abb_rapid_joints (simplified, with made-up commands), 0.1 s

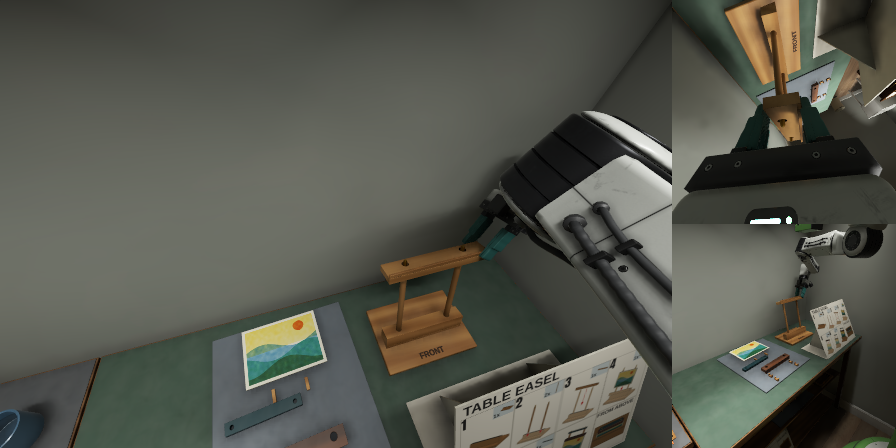R joints -2 90 116 63 74 104 21, 866 -119 277, -37 48 -80, -93 -27 26, 45. Torso joints 600. Base. Camera 522 195 721, 68 0 -73, 1 -100 0
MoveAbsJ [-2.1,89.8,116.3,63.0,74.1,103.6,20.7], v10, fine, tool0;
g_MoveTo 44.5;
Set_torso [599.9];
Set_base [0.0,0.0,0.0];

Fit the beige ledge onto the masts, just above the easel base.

MoveAbsJ [-1.8,89.2,116.5,62.5,74.4,103.4,20.7], v40, fine, tool0;
g_MoveTo 34.8;
Set_base [0.2,-0.1,0.0];
